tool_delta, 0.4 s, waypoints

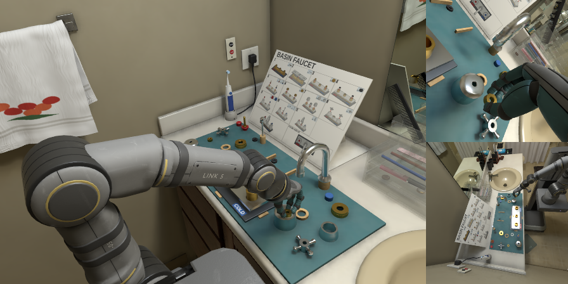R 113 539 511, 0 100 0, 80 -1 60, 12, tips 13 27 104, 21 52 106, 6 53 105. Base. Camera 630, -6 54 84, 99 11 0

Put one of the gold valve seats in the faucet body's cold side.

R599507478501500473488t502512497i498493498m499495498 B500500500
